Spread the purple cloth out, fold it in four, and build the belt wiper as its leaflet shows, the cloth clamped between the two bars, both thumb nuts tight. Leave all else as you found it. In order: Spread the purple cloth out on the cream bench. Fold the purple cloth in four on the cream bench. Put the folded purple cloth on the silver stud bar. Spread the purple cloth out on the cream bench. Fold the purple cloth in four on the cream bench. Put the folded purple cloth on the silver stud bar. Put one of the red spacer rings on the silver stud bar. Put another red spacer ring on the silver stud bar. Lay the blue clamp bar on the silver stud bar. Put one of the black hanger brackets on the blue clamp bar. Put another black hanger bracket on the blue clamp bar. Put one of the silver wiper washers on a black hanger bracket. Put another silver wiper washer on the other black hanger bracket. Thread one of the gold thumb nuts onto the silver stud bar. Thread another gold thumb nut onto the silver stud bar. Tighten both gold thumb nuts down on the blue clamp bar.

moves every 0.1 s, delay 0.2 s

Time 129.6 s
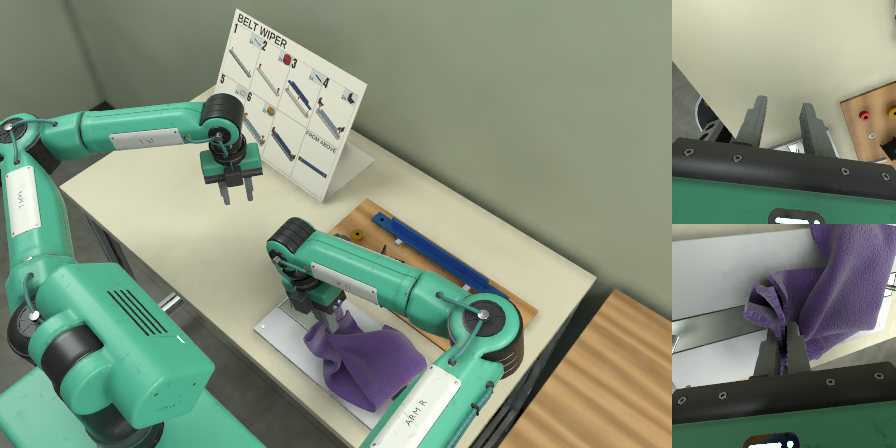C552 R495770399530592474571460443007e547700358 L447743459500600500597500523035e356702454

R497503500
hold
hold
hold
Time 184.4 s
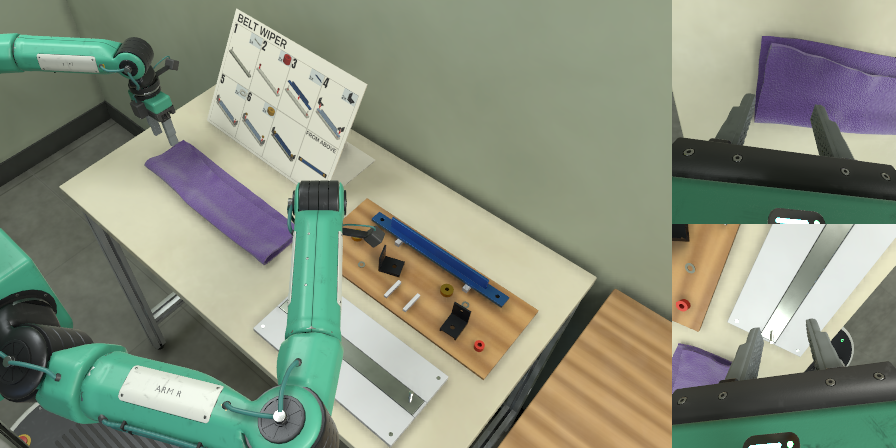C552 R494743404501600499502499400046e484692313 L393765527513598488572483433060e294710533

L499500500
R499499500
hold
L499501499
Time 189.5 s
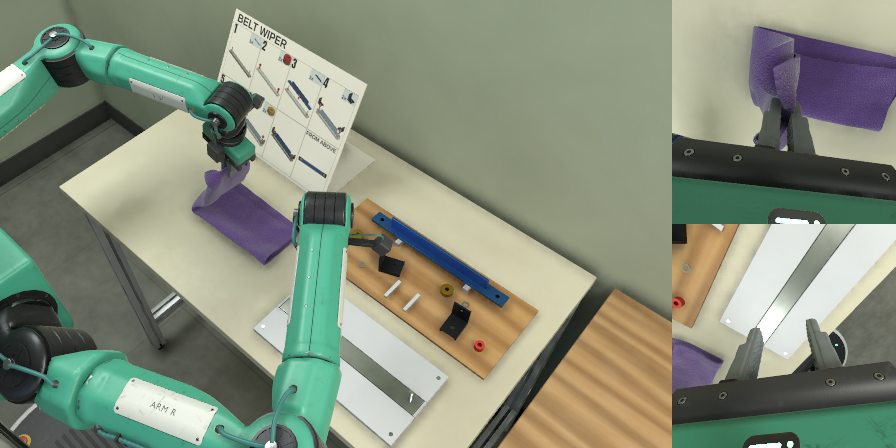C552 R495742401500600500506500400046e482692310 L442750480483597515571523434008e368695504

L521520478
L515515484501501500500
L507507492
hold
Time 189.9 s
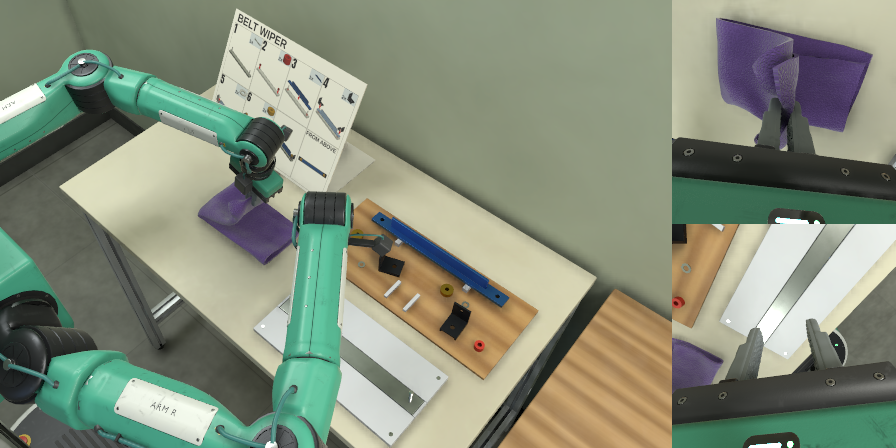C552 R495742401500600500506500400046e482692310 L454759470481597517571526434008e378700493

hold
hold
L499499500
hold
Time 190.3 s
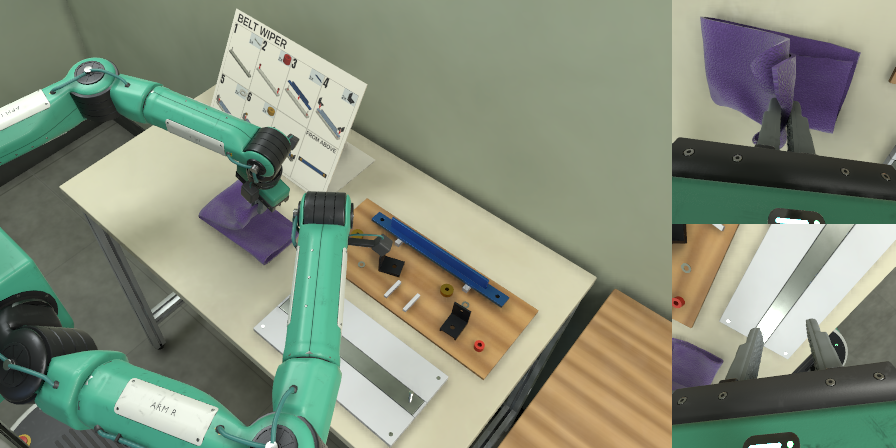C552 R495742401500600500506500400046e482692310 L455760469481597518570526434008e379700492

L500503498
L501511496
L503518494
L504521493
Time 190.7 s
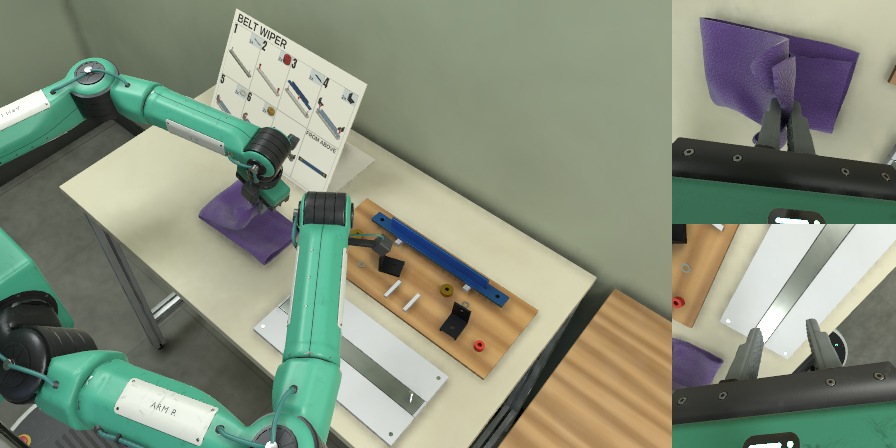C552 R495742401500600500506500400046e482692310 L455761468481597518570526434008e380701491

L504520493
L503519494
L501513497
L500506499
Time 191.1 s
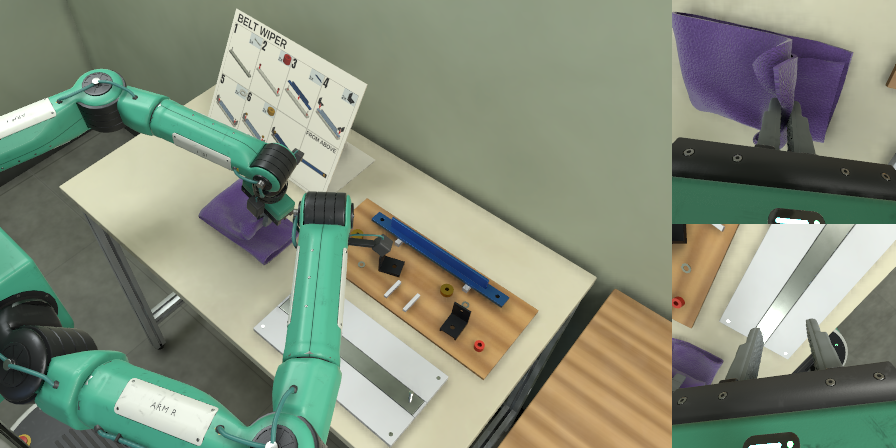C552 R495742401500600500506500400046e482692310 L458770465481597518570526434008e382706488

L499500500500499499500
hold
hold
hold
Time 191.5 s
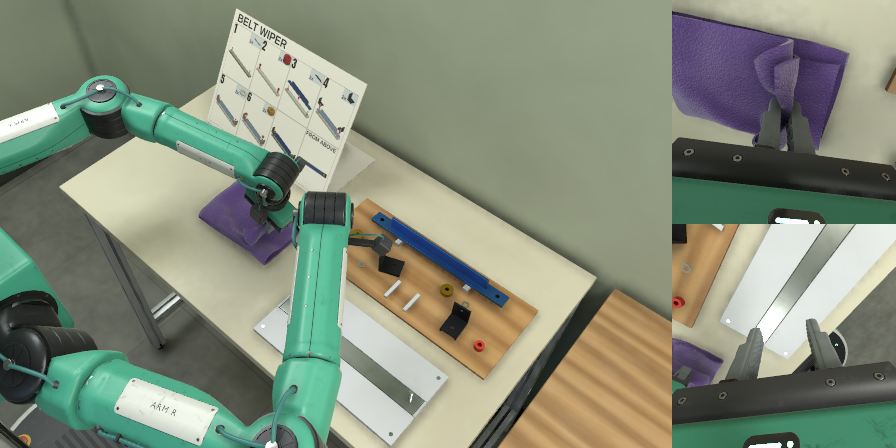C552 R495742401500600500506500400046e482692310 L458773465481597517571526435008e382707488

hold
hold
L498499501
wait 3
L496498502500500500516
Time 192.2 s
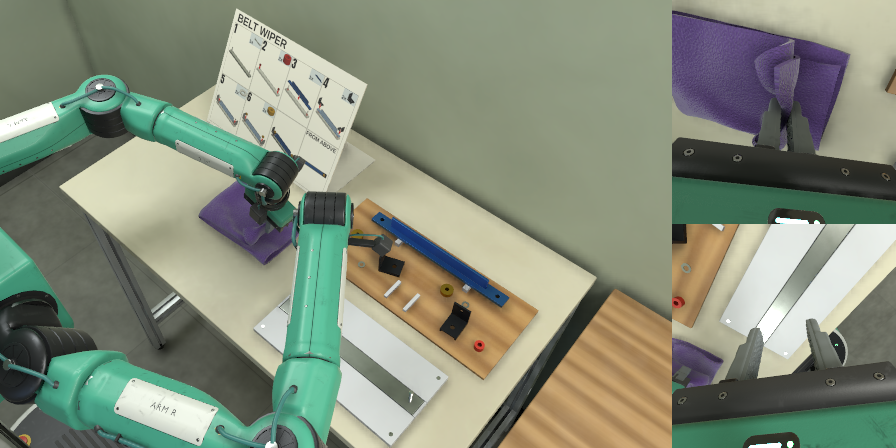C552 R495742401500600500506500400046e482692310 L458773465481597517571525435008e382707488

L493497505500500500534
L492496507
L494497505
L503500495496500496500
L513503485492500491500
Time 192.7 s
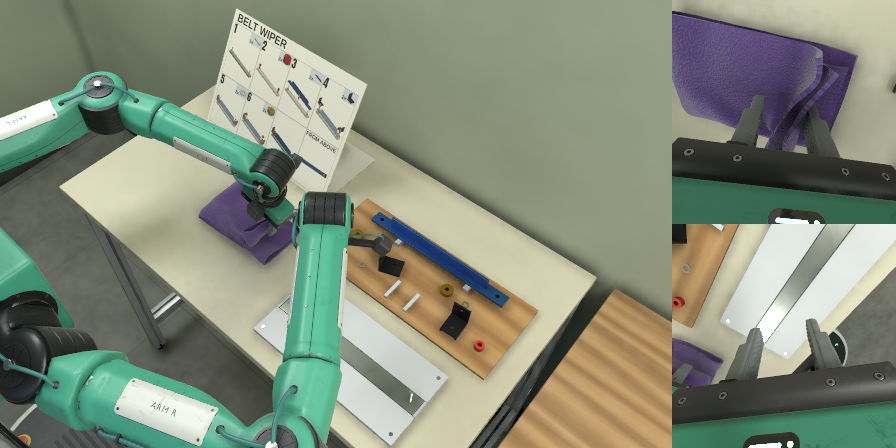C552 R495742401500600500506500400046e482692310 L456772467481597517571525435042e380707491

L519504479490500490500
L522502477491500491500
L523500475493500493500
R498499501500499500526 L523495475494500494500
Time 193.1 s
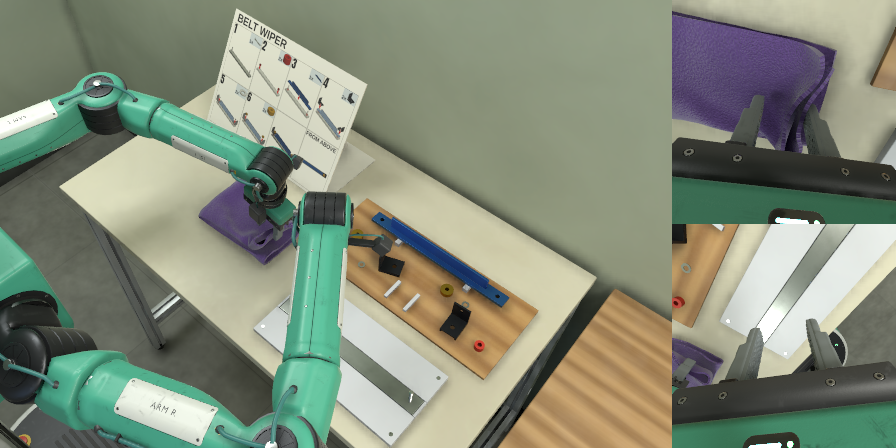C552 R495742401500600500506500400046e482692310 L462773461492599507573511433042e381710490

R494502509501496500500 L515484484496500496500
R488505519503493500500 L505471494498500497494
R482509531504490500500 L494460504499499498500
R478511538505487501500e509493526 L483457511500497499500
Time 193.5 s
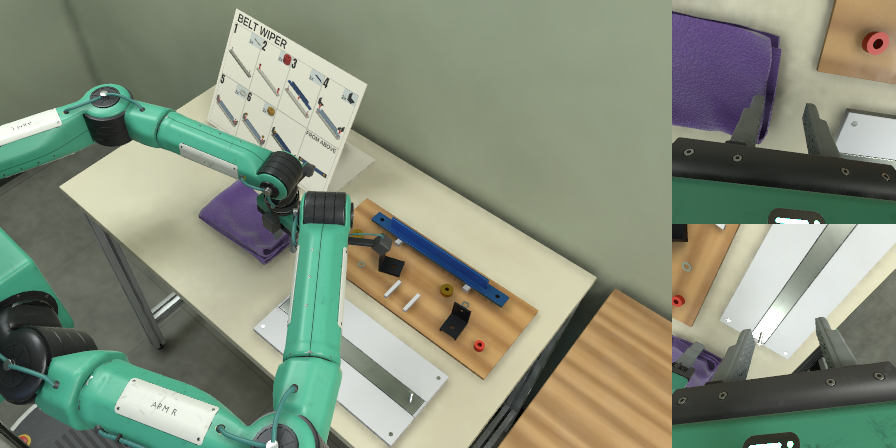C552 R494743403500600501510501400072e483691313 L471770454499600500574501432042e384709486

R476513542506485502500e509491529 L470465520500493500500
R476513543507485502500 L459478527500490500500
R476513543506485502500 L448488534500487500500
R475514543506484502500 L440491539500484501500
